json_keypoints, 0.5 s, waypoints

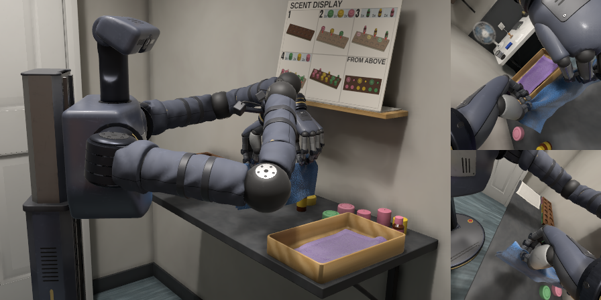R 400 12 991, 0 0 -100, -35 94 0, 0, tips 16 43 122, 22 59 126, 5 58 125, -13 53 122, -27 55 110. L 542 65 991, 0 0 -100, -35 94 0, 1, tips 16 -42 123, 21 -59 126, 4 -59 124, -13 -54 122, -28 -55 109. Base. Camera 221 -1248 1342, 8 97 -24, 100 -8 1
{"right": {"points": [399.9, 12.2, 1111.3, 403.0, 2.9, 991.3, 396.0, 21.7, 991.3], "thumb": [15.8, 43.5, 122.4], "index": [21.8, 59.1, 125.6], "middle": [4.6, 58.0, 124.5], "ring": [-12.6, 53.4, 122.0], "little": [-27.4, 55.1, 109.6]}, "left": {"points": [541.7, 65.1, 1111.3, 538.1, 75.5, 991.3, 545.6, 55.5, 991.2], "thumb": [16.2, -42.2, 122.5], "index": [21.2, -58.6, 125.7], "middle": [3.6, -58.6, 124.3], "ring": [-12.7, -53.8, 121.9], "little": [-27.6, -55.2, 109.2]}, "base": [0.0, 0.0, 0.000]}

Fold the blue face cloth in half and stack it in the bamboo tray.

{"right": {"points": [428.1, -31.1, 1095.1, 433.1, -40.4, 975.1, 423.7, -22.8, 975.0], "thumb": [17.7, 57.5, 116.0], "index": [20.5, 47.0, 121.4], "middle": [4.7, 53.9, 122.6], "ring": [-12.6, 54.0, 122.0], "little": [-27.3, 55.1, 109.6]}, "left": {"points": [561.9, 39.7, 1095.6, 558.1, 48.5, 975.6, 567.4, 30.8, 975.7], "thumb": [17.6, -58.0, 115.6], "index": [20.3, -45.7, 120.7], "middle": [4.2, -55.1, 122.6], "ring": [-12.7, -53.7, 121.9], "little": [-27.6, -55.2, 109.3]}}
